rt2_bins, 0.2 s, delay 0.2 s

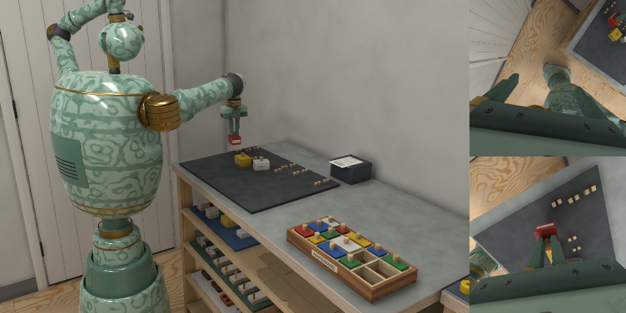R 603 -87 130, 1 -1 -100, 84 -54 2, 14. L 287 240 485, 10 0 -100, 0 -100 0, 110. Base. Camera -803 -1235 680, 73 59 -34, 63 -78 -1

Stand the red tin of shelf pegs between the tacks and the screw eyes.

0 128 128 128 128 128 128 255 128 128 128 128 128 128 0 123 113 128
